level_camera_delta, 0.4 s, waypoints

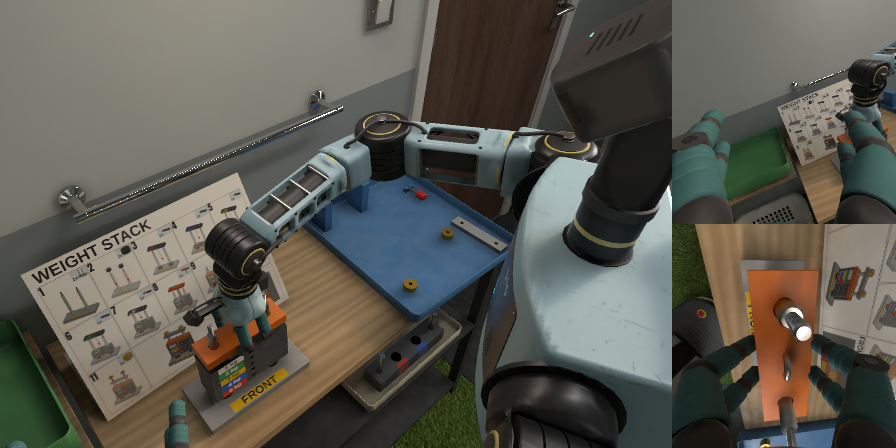R -144 718 532, -9 99 10, -65 -13 75, 46, tips 18 -31 130, 19 31 131, -19 31 131, -19 -31 131. L -196 455 208, -51 7 86, 83 32 47, 112, tips 19 66 131, 19 -66 131, -19 -66 131, -19 66 131. Base. Camera 871, 2 66 75, 100 -3 0

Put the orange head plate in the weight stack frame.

R501505499501500500485t500525493i501460482m501460483r501539483 L501500500500501500500 B500499501
